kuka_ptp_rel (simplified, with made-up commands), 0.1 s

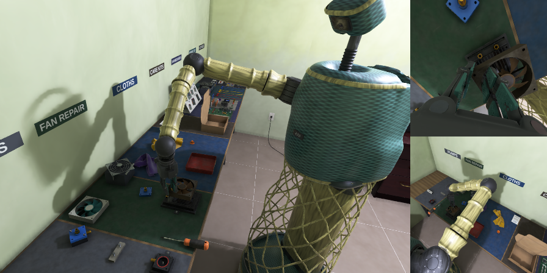R joints 104 34 50 100 -79 -59 -41, 733 -166 112, -6 -1 -100, -99 -14 6, 28. Torso joints 818. Base. Camera 941 659 858, -36 -80 -48, -92 38 6

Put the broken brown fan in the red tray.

PTP_REL {A1 0.87, A2 1.70, A3 -0.26, A4 1.67, A5 -0.33, A6 -0.41, A7 -0.36}
GRIP(0.3)
